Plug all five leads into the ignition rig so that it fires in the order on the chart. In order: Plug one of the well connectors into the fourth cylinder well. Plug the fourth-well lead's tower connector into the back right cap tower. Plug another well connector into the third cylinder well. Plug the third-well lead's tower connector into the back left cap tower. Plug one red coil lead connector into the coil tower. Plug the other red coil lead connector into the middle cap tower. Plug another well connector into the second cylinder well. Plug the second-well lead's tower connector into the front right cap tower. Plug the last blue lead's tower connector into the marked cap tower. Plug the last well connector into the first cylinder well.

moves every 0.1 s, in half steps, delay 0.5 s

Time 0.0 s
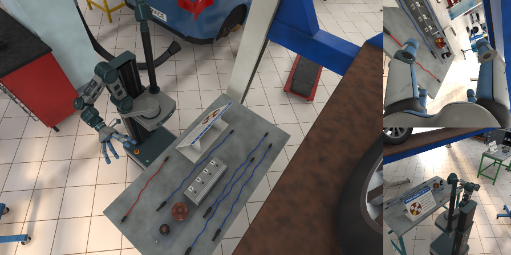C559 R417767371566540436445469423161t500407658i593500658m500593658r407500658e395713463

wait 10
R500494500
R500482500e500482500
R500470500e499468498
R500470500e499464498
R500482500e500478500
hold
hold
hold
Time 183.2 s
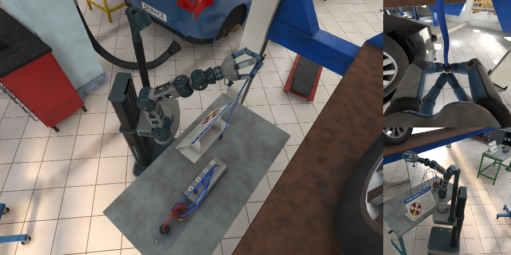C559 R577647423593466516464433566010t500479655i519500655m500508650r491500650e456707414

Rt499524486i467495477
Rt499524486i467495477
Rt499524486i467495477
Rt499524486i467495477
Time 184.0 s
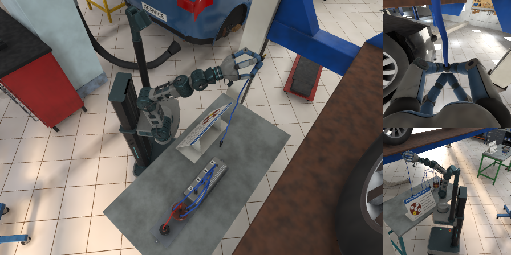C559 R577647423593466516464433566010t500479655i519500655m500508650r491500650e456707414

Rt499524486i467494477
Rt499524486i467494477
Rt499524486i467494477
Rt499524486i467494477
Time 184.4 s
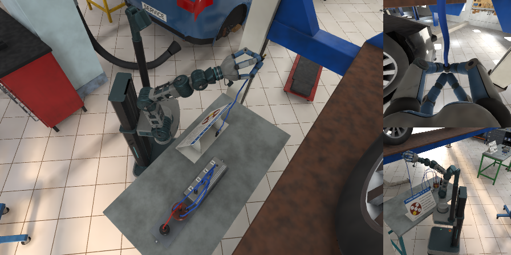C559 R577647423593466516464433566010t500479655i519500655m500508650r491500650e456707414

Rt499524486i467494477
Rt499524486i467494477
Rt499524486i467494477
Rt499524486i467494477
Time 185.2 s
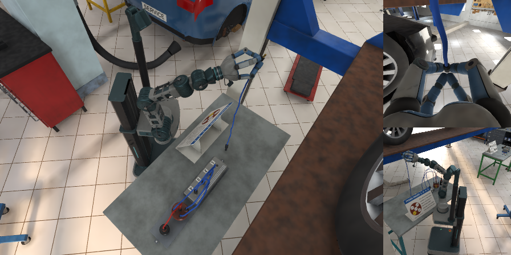C559 R577647423593466516464433566010t500479655i519500655m500508650r491500650e456707414

Rt499524486i468494478
Rt499524486i468494478
Rt499524486i468494478
Rt499524486i468494478
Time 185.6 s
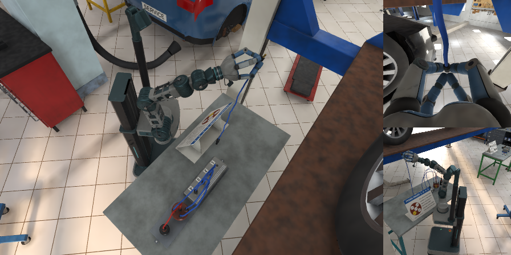C559 R577647423593466516464433566010t500479655i519500655m500508650r491500650e456707414

Rt499524486i468494478
Rt499524486i468494478
Rt499524486i468494478
Rt499524486i468494478
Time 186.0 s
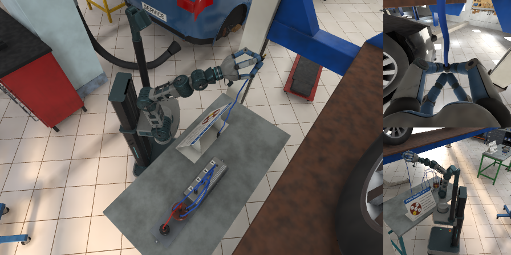C559 R577647423593466516464433566010t500479655i519500655m500508650r491500650e456707414

Rt499524486i468493478
Rt499524486i468493478
Rt499524486i468493478
Rt499524486i468493478
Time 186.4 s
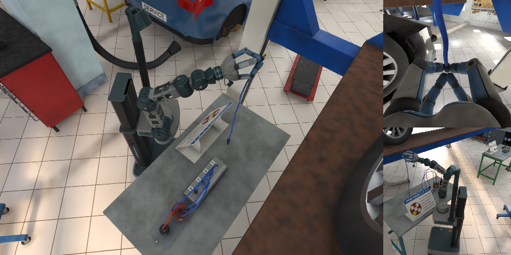C559 R577647423593466516464433566010t500479655i519500655m500508650r491500650e456707414

Rt499524486i468493478
Rt499524486i468493478
Rt499524486i468493478
Rt499524486i468493478
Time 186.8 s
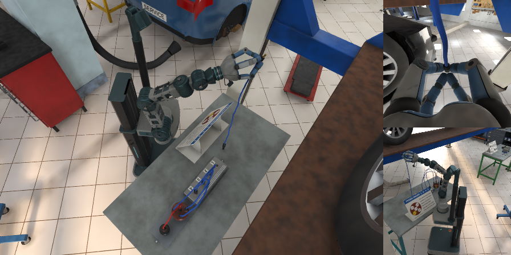C559 R577647423593466516464433566010t500479655i519500655m500508650r491500650e456707414

Rt499524486i468493478
Rt499524486i468493478
Rt499524486i468493478
Rt499524486i468493478
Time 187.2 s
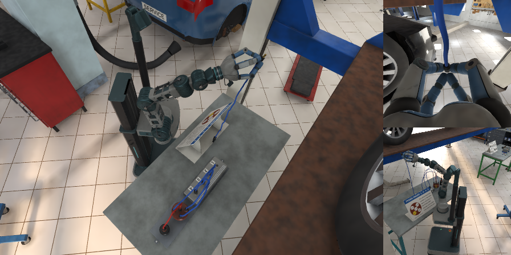C559 R577647423593466516464433566010t500479655i519500655m500508650r491500650e456707414

Rt498524486i468493478
Rt498524486i468493479
Rt498524486i469493479
Rt498524486i469493479
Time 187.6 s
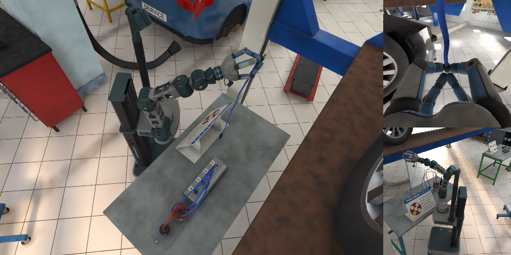C559 R577647423593466516464433566010t500479655i519500655m500508650r491500650e456707414

Rt498524486i469493479
Rt498524486i469493479
Rt498524486i469493479
Rt498524486i469493479
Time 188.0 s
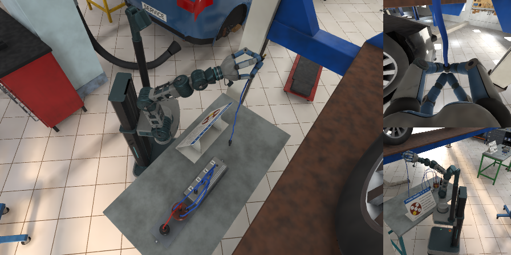C559 R577647423593466516464433566010t500479655i519500655m500508650r491500650e456707414

Rt498524486i469493479
Rt498524486i469493479
Rt498524486i469493479
Rt498524486i469492479
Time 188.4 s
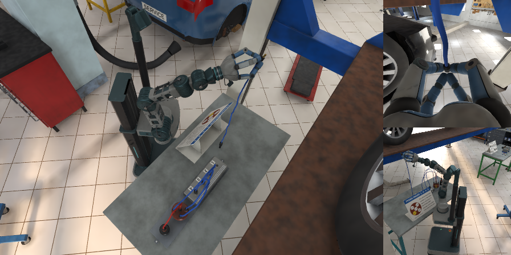C559 R577647423593466516464433566010t500479655i519500655m500508650r491500650e456707414

Rt498524486i469492479
Rt498524486i469492479
Rt498524486i469492479
Rt498524486i469492479
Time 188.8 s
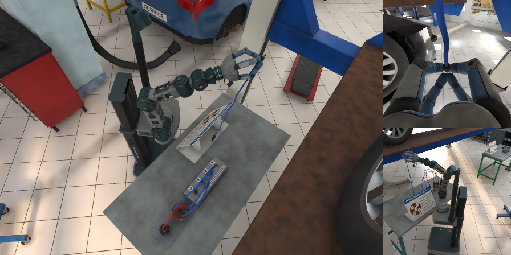C559 R577647423593466516464433566010t500479655i519500655m500508650r491500650e456707414

Rt498524486i469492479
Rt498524486i469492479
Rt498524486i469492479
Rt498524486i469492479
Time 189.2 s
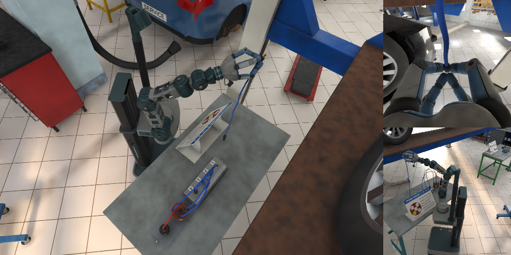C559 R577647423593466516464433566010t500479655i519500655m500508650r491500650e456707414

Rt498524486i469492479
Rt498524486i469492479
Rt498524486i469492479
Rt498524486i469492479
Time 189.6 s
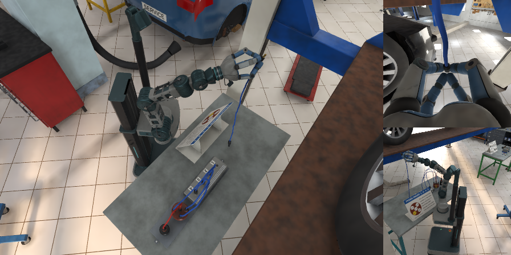C559 R577647423593466516464433566010t500479655i519500655m500508650r491500650e456707414

Rt498524486i469492479
Rt498524486i469492479
Rt498524486i470492480
Rt498524486i470492480
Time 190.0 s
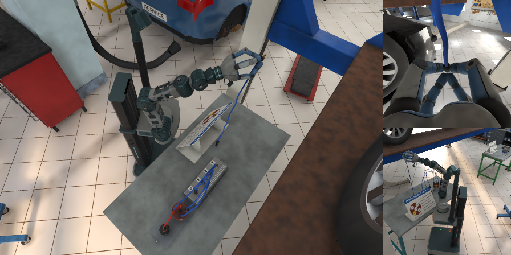C559 R577647423593466516464433566010t500479655i519500655m500508650r491500650e456707414

Rt498524486i470492480
Rt498524486i470492480
Rt498524486i470492480
Rt498524486i470492480
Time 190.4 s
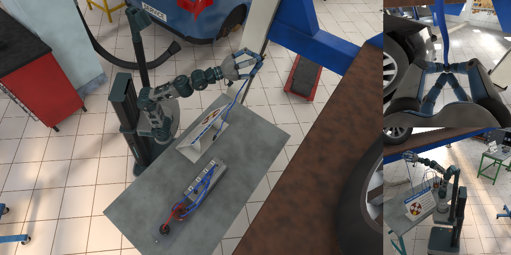C559 R577647423593466516464433566010t500479655i519500655m500508650r491500650e456707414

Rt498524486i470492480
Rt498524486i470492480
Rt498524486i470492480
Rt498524486i470491480
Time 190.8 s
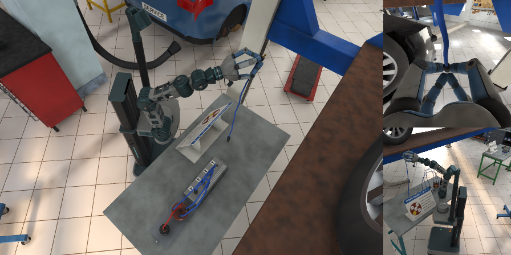C559 R577647423593466516464433566010t500479655i519500655m500508650r491500650e456707414

Rt498524486i470491480
Rt498524486i470491480
Rt498524486i470491480
Rt498524486i470491480
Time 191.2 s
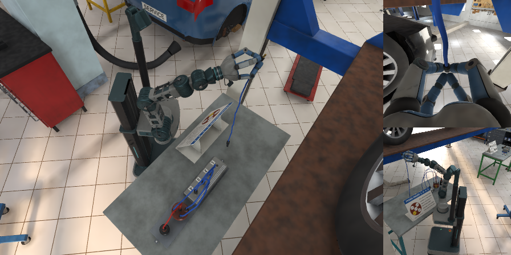C559 R577647423593466516464433566010t500479655i519500655m500508650r491500650e456707414

Rt498524486i470491480
Rt498524486i470491480
Rt498524486i470491480
Rt498524486i470491480
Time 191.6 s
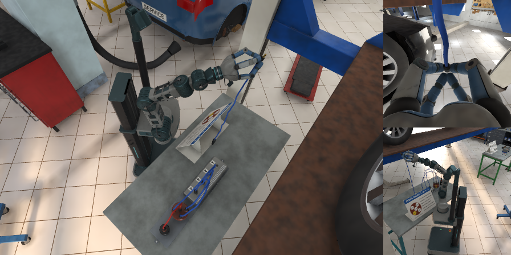C559 R577647423593466516464433566010t500479655i519500655m500508650r491500650e456707414

Rt498524486i470491480
Rt498524486i470491480
Rt498524486i470491480
Rt498524486i470491480
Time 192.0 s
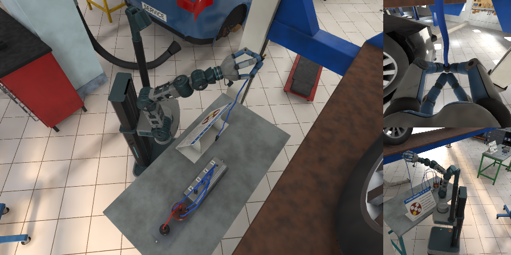C559 R577647423593466516464433566010t500479655i519500655m500508650r491500650e456707414

Rt498524486i470491480
Rt498524486i470491480
Rt498524486i471491480
Rt498524486i471491480
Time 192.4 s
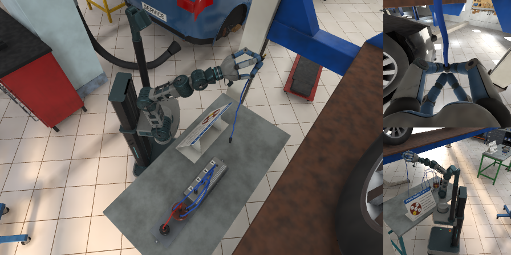C559 R577647423593466516464433566010t500479655i519500655m500508650r491500650e456707414

Rt498524486i471491480
Rt498524486i471491481
Rt498524486i471491481
Rt498524486i471491481
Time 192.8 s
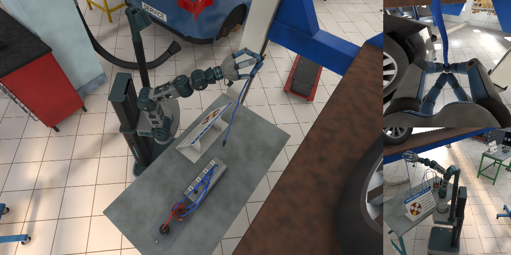C559 R577647423593466516464433566010t500479655i519500655m500508650r491500650e456707414

Rt498524486i471491481
Rt498524486i471491481
Rt498524486i471491481
Rt498524486i471491481
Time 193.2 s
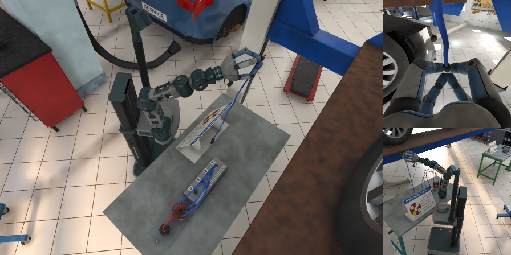C559 R577647423593466516464433566010t500479655i519500655m500508650r491500650e456707414

R497500499t498524486i471490481
R489500487t498524486i471490481
R478502474t498524486i471490481
R464506460t498524486i471490481
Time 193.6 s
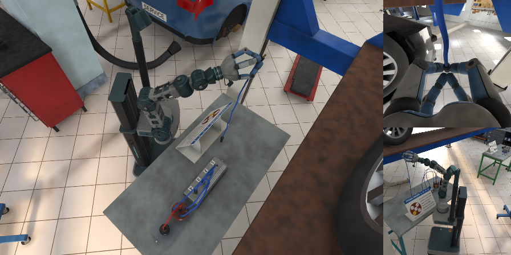C559 R577647423593466516464433566010t500479655i519500655m500508650r491500650e456707414

R453512447t498524486i471490481
R438520429503500501500t498524486i471490481e457496517
R424530413506500504500t498524486i471490481e457496517
R418542408513502512500t498524486i471490481
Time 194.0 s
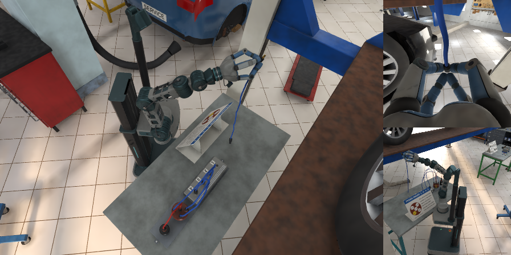C559 R576648421593466516464433566010t500479655i519500655m500508650r491500650e455707414

R423550411522504520500t498524486i471490481
R430554419530506523500t498524486i471490481
R434554424537508525500t498523486i471490481
R440554432540512528500t498523486i471490481
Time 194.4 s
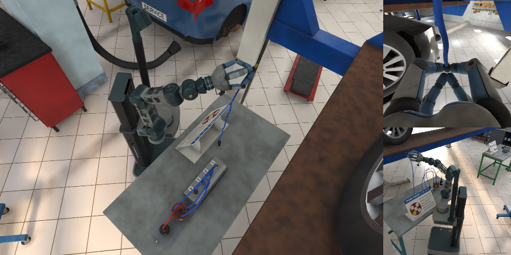C559 R565651408593466515465432565010t500479655i519500655m500508650r491500650e448707417

R449556440542514529500t498523486i471490481
R456558448546516528500t498523487i471490481
R459558451549518529500t498523487i471490481
R463558456550520527500t498523487i471490481
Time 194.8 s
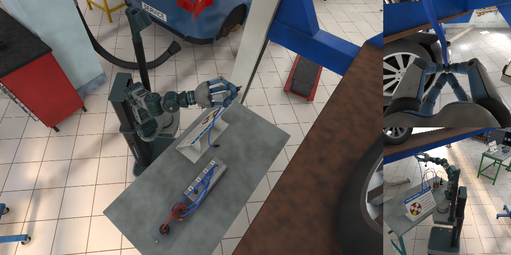C559 R549662390597477506477418553010t500479655i519500655m500508650r491500650e440707422

R466560459549524525500t498523487i471490481
R469560462550528522500t498523487i471490481
R470560464550530520500t498523487i471490481
R473562465551530518500t498523487i471490481
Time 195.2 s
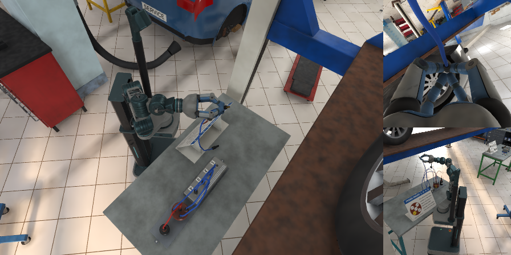C559 R538674377600497491500403524010t500480655i519500655m500508650r491500650e437707425

R475562465550532516500t498523487i471490481
R475562465549536512500t498523487i471490481
R475562466546538511500t498523487i471490481
R476564468546540509500t498523487i471490481
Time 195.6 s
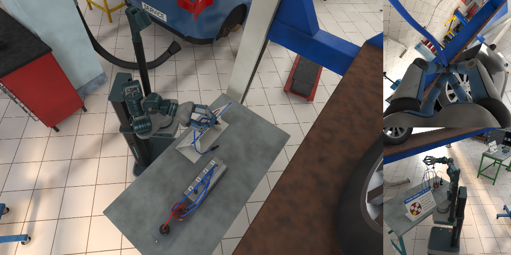C559 R530688368595520477517403486010t500480655i519500655m500508650r491500650e435707427

R478564468547542507500t498523487i471490481
R478564468546544503500t498523487i471490481
R478564468542544500500t498523487i471490481
R478566468539546497500t498523487i471490481e494502508
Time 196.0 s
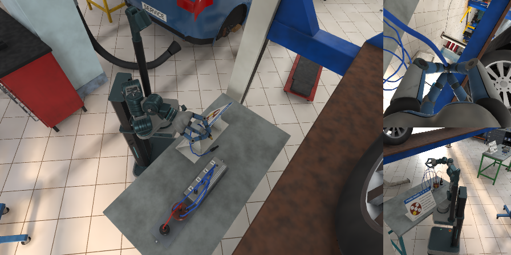C559 R524702360585540465518417448010t500480655i519500655m500508650r491500650e435707428

R478566468538548495500t498523487i471490481
R478566469538548493500t498523487i471490481
R478566468536548489500t498523487i471490481
R478568468536548487500t498523487i471490481
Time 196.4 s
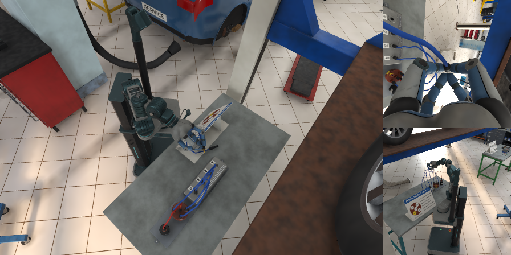C559 R519716353572555458499440420010t500480655i520500655m500508650r491500650e436707430

R476568468533550486500t498523487i471490481
R478570468532550482500t498523487i471490481
R478570468529548481500t498523487i471490481
R476570468529548479500t498523487i471490481
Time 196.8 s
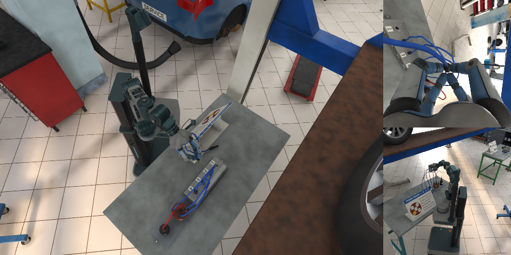C559 R514730346559565453467465412010t500480655i520500655m500508650r491500650e435708431

R477572470529546479500t498523487i471490481
R475576471530546477500t498523487i471490481
R471578472527546475500t498523487i471490481
R470582475527544475500t500524486i463500474m500477483r523500482
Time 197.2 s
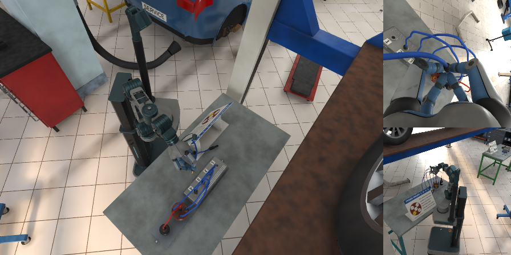C559 R509745338550571450435493425010t500480655i520500655m500508650r491500650e437708430

R471588479525542476500e504496471
R468596482524538477500
R467602484522534477500
R468606482520532478500
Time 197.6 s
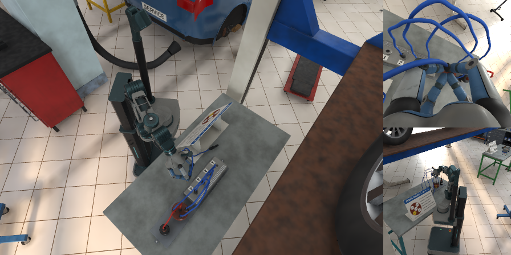C559 R504761332545574449414519452010t500480655i520500655m500508650r491500650e439707427

R472604476519530481500
R484588467515524484500
R500570458509516490500
R510548456504506494500
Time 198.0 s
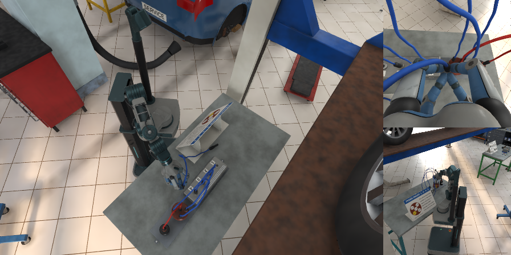C559 R497781327543576450410541485010t500480655i519500655m500508650r491500650e441706421

R514528463
R509510478498500501500
hold
Rt500520489i470500481m500483488r517500488
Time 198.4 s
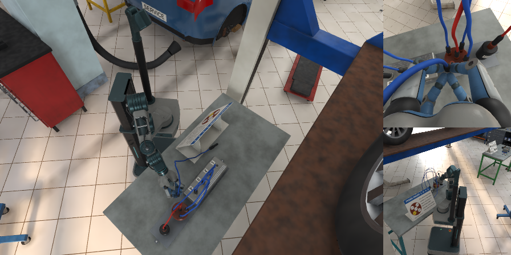C559 R492801321543576452416553508010t500480655i519500655m500508650r491500650e444707408

Rt500515493i477500487m500490494r510500494
Rt500510496i484500492m500497498r504500498
Rm500496498
hold
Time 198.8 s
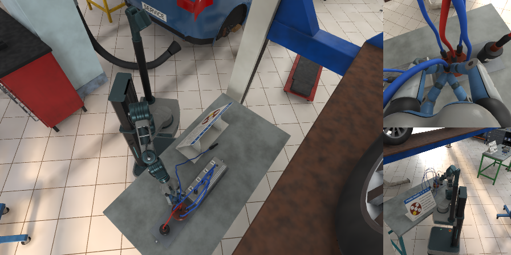C559 R495807315543576452416554510010t500480655i519500655m500508650r491500650e448710397

hold
hold
hold
hold
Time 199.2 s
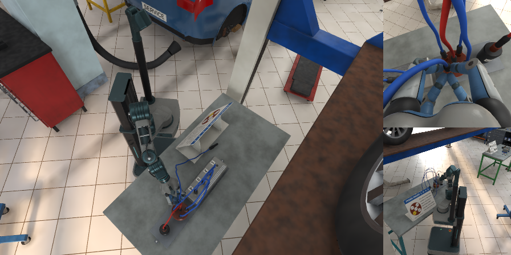C559 R494807315543576451416554510012t500479656i520500656m500510651r490500651e448710397

hold
hold
hold
hold
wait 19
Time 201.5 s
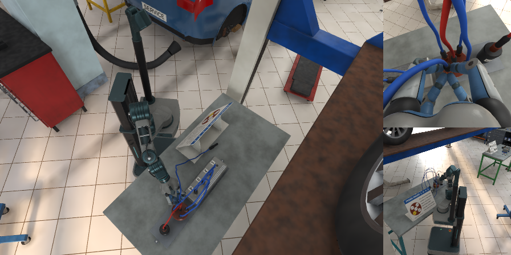C559 R494807315543576451416554510013t500479656i520500656m500510651r490500651e448710397

hold
hold
hold
hold
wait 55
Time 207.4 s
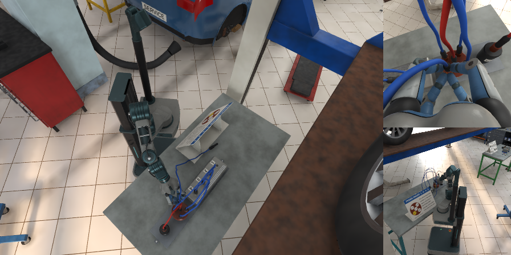C559 R494807315543576451416554510013t500479656i520500656m500510651r490500651e448710397

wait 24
R503512501498500505500
R503520501494500508500
R503520501494500506500
R501512502
R498508501
R501508502
R500508500
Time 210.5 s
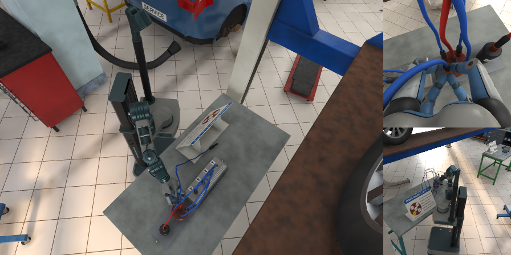C559 R494807315542576451416553510013t500479656i520500656m500510651r490500651e449710397

R500508500
hold
hold
Rt500515493i479500488m500490494r510500494
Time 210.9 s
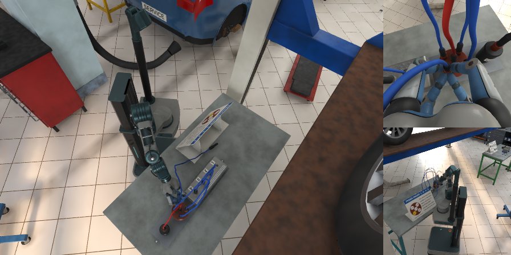C559 R495811315540576449414551508013t500479656i520500656m500510651r490500651e450711396

Rt500517492i475500486m500486492r514500492
Rt500521488i469500480m500481487r519500487
R500506500t500524486i466500477m500478484r522500484
R500512500t500526485i463500474m500476481r525500481
